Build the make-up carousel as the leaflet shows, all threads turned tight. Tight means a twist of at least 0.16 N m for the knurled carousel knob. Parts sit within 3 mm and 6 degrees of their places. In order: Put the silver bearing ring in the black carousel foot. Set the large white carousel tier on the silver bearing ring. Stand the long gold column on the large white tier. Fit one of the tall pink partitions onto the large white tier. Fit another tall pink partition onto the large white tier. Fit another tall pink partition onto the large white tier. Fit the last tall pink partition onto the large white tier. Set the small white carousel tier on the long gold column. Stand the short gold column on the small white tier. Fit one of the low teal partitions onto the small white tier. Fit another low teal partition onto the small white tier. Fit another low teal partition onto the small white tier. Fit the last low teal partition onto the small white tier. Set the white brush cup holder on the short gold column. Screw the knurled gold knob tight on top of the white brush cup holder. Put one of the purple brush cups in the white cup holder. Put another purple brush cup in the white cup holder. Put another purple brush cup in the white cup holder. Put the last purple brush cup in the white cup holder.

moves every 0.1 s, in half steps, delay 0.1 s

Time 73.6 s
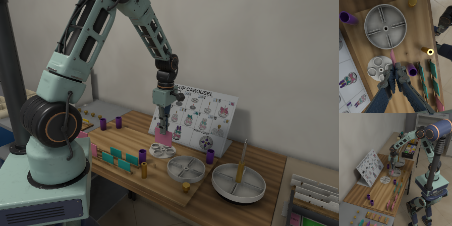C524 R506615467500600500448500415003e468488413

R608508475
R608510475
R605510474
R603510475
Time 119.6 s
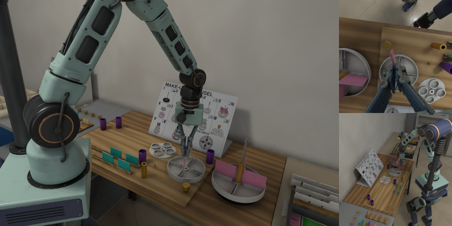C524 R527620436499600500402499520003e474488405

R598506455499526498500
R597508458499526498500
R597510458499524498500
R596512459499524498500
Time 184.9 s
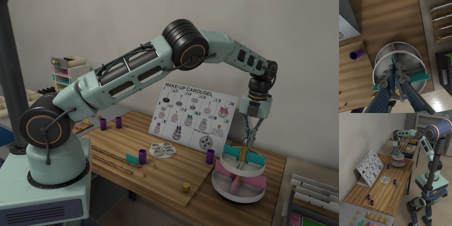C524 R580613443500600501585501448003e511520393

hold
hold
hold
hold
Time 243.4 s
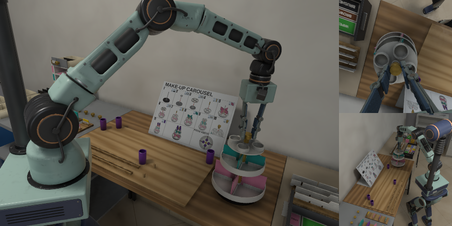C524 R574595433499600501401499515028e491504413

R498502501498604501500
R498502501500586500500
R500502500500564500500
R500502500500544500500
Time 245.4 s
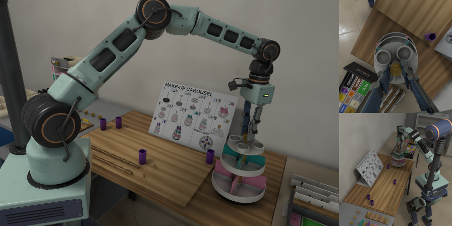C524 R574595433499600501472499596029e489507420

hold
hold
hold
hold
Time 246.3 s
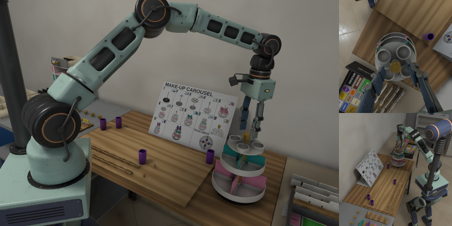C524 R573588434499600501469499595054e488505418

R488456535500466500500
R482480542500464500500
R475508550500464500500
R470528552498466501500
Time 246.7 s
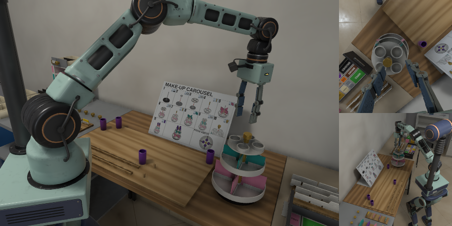C524 R570581442500600501446499584054e485503420

R466540554500464500500
R469544550500464500500
R470548548500464500500
R472554544500464500500
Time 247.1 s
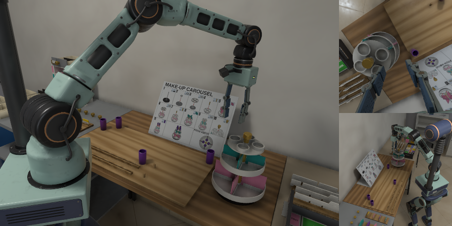C524 R563589453500600500425500566054e482503424

R475558541500464500500
R482562535500466500500
R484566532501466502500
R486568531500464500500
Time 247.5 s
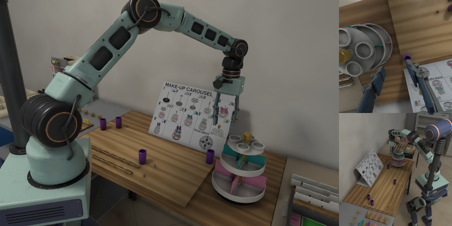C524 R558603461500600500410500544054e482507428

R487570528502464499500
R485570529502464499500
R488568526500466500500
R488564526500468500500
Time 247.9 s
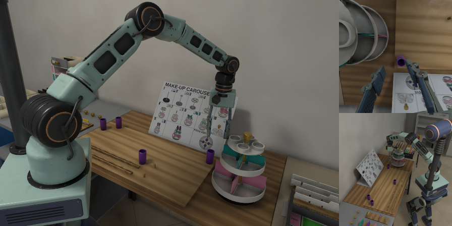C524 R555618468500600500402500518054e484512431

R490552520500474500500
R493534512502482499500
R496514506502492499500
hold
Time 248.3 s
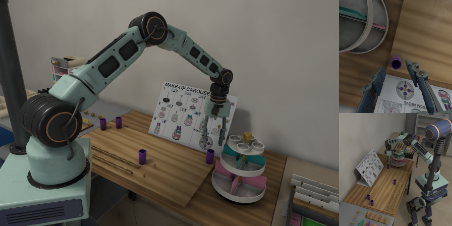C524 R553628472500600500400500501054e486516433

R500500500
hold
R501506502
R500530504
R501554506
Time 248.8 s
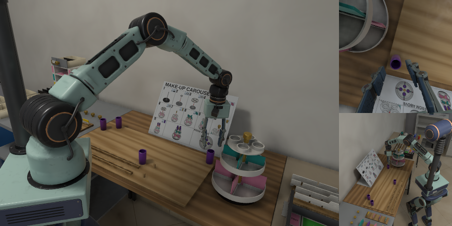C524 R553631472500600500400500501054e486517434

R500558504
R501548502
R500526500
hold
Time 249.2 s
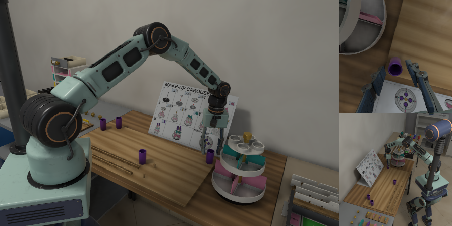C524 R553641473500600500400500501054e489523436

hold
hold
R501500502500500500460
R500500500500500500460
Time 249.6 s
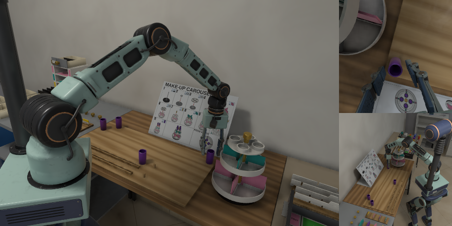C524 R553640473500600500400500501054e489523436

R500500500500500500460
R500500500500500500460
R500500500500500500466
hold
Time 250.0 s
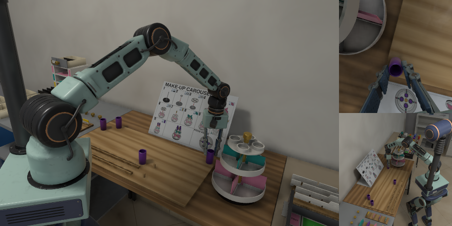C524 R553641473500600500400500501033e489523436

R500494500
R503470501500498500500
R507444501500496500500
R522422505500490500500
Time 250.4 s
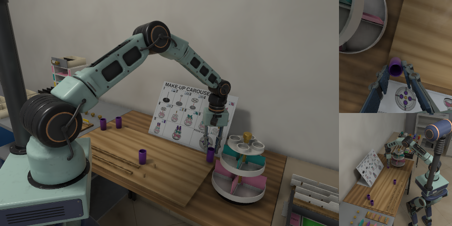C524 R554634473500600500400500499033e488520435

R536412505498482501500
R545406505498478501500
R545406505500478500500
R545406501500478500500
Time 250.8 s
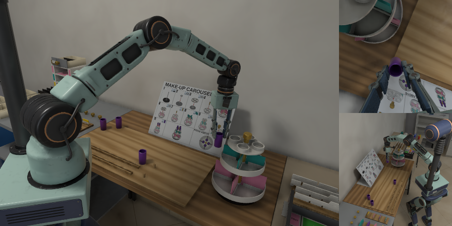C524 R562614474500600500401500484033e490518431

R546408489500478500500
R546414471500476500500
R545420456500474500500
R542430440501474502500
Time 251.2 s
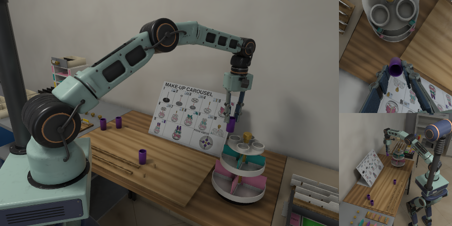C524 R572594469501600500406501466033e495519425

R540440426501476502500
R536452414500478500500
R534458408500478500500
R531462407500478500500
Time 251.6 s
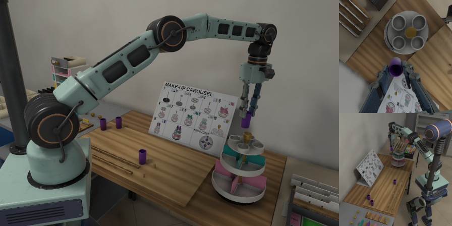C524 R581583451500600501413501450033e500516416

R527468409498478501500
R515486411498478501500
R504506420500478500500
R491522444500482500500
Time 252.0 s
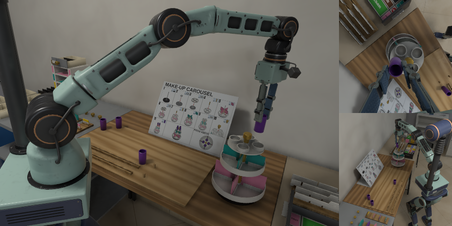C524 R585580432500600501423501436033e500510406

R485528469500488500500
R490520489
R496506497
hold
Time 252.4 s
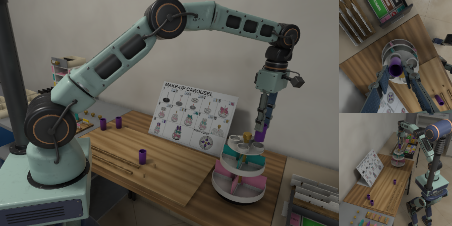C524 R583584428500600501427501432033e498506404

hold
R502512499
R502524499
R502528499
R500522500499500498500
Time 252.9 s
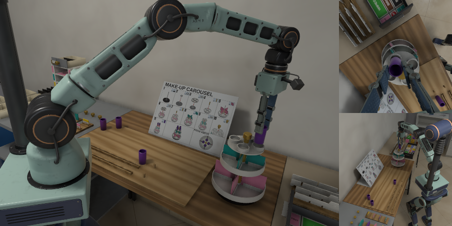C524 R583587427500600501427501432033e498507405

R500520500
R500518500
R500512500
hold
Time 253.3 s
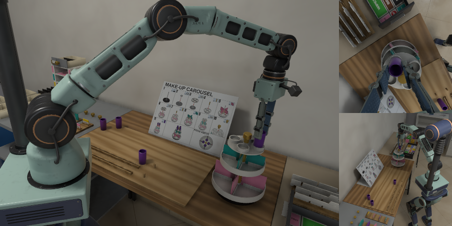C524 R583591427501600501427501432033e498507405

hold
hold
R500500500500500500521
hold
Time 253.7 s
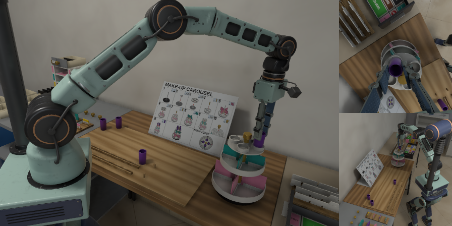C524 R583591428501600501427501432033e498507405

hold
hold
hold
hold
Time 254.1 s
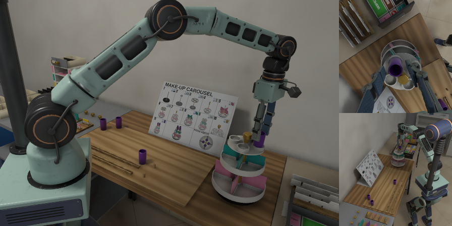C524 R583591428501600501427501432054e498507405

R500496500
R498474501
R493454503500498500500
R470460512500492500500
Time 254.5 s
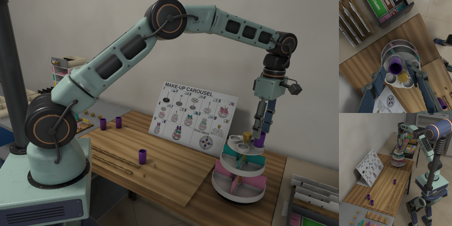C524 R582586428501600501427501432054e497506405

R447482523498486501500
R424508532498482501500
R413528535501480502500
R405538537501480502500
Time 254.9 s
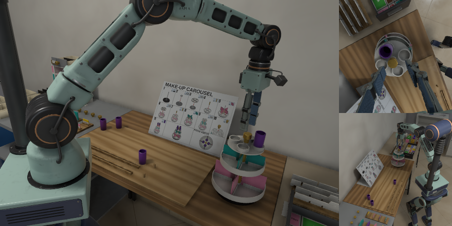C524 R567587434501600501436501423054e486496405

R405538539500480500500
R403538542500478500500
R404538540499478503500
R405538539499480503500
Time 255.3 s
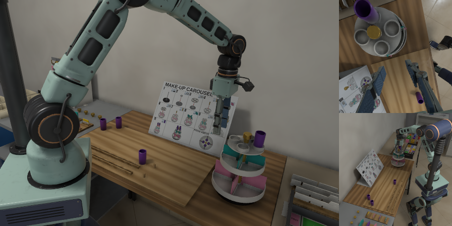C524 R546596442501600501449501414054e474488406

R405538539501480502500
R405538539500480500500
R405538539498480501500
R406538540499480503500
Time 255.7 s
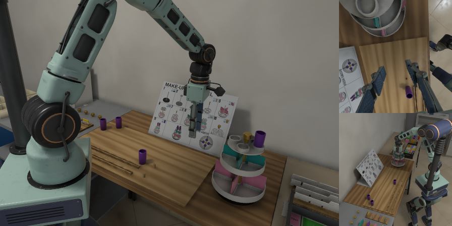C524 R525604451501600500463500407054e466485407

R404538540501478502500
R405536539500480500500
R405538539500480500500
R404540541501478502500
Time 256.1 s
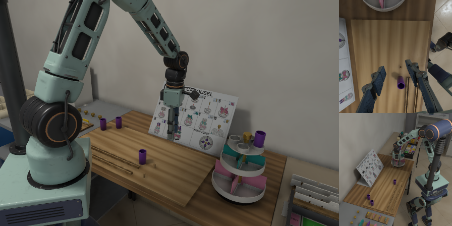C524 R504613459501600500478500402054e460484410

R407540538501478502500
R407548533501480502500
R416552529501480502500
R434548520500484500500
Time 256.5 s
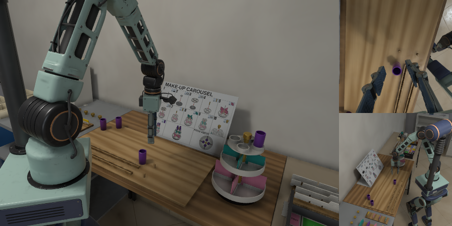C524 R484623466500600500494500400054e457486416

R457538512500488500500
R478520506
hold
hold
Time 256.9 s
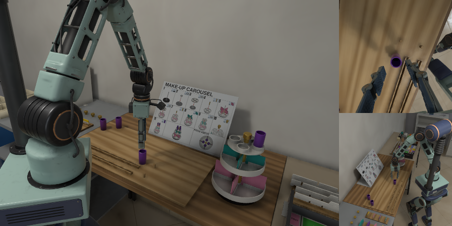C524 R478628468501600500499500400054e456487420

hold
hold
R502526499
R503554496
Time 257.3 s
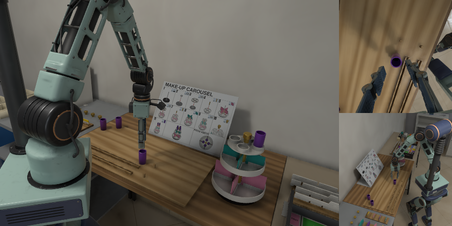C524 R478630468500600500499500400054e457488421

R503560496
R502550499
R500528500
hold
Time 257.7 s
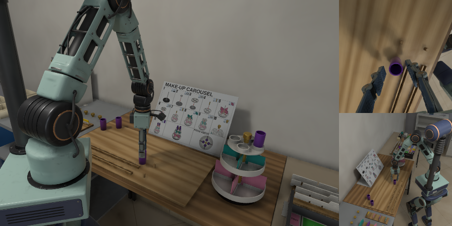C524 R478641468500600500499500400054e460494428

hold
hold
R500500500
R500500500500500500460
R500500500500500500460
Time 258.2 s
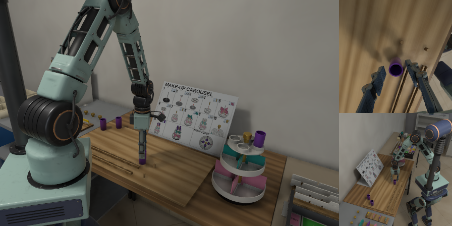C524 R478640468500600500499500400054e460494428

R500500500500500500460
R500500500500500500460
R500500500500500500466
hold
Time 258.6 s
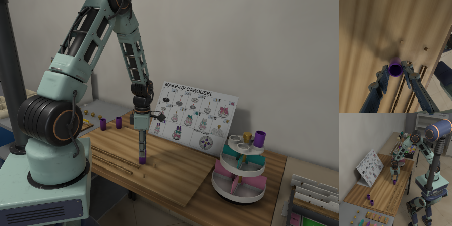C524 R478640468500600500499500400033e460494428

hold
hold
R502486499
R504464500
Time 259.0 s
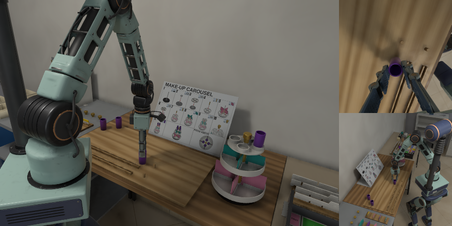C524 R478640467500600500499500400032e460493427

R518444500
R545432501
R566432495
R576434488498502501500
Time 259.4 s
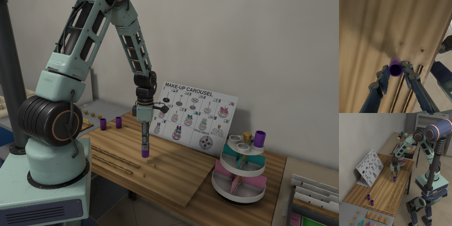C524 R485627468500600500499500400032e460488418

R578438478
R579440471
R580444468500502500500
R582444467
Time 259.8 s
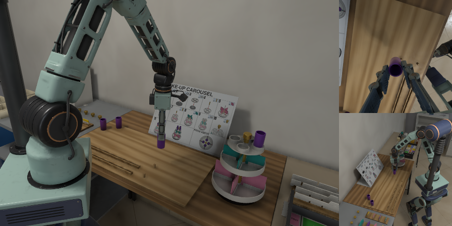C524 R502614463500600500498500400032e463485410

R582444467
R582442467
R580444468499502498500
R580444468
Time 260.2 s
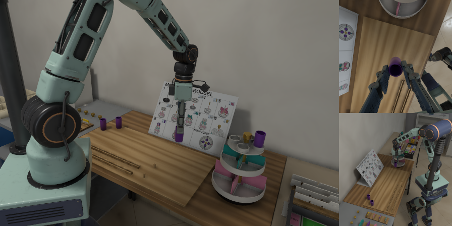C524 R520601456500600500498500400032e466484405

R582446467
R584450467500502500500
R586458466
R592464465
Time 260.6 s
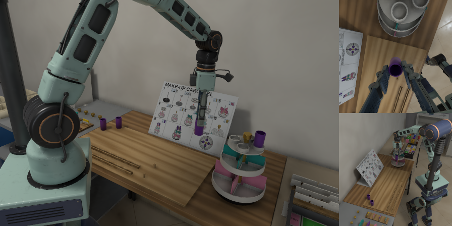C524 R539589449500600500496500400032e472487403

R593474467
R593482467
R581490470501502497500
R562496477
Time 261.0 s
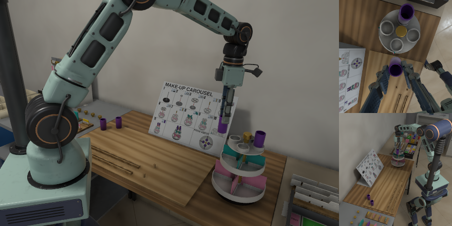C524 R559584441500600500496500400032e484493403

R538498486
hold
R502500499
hold
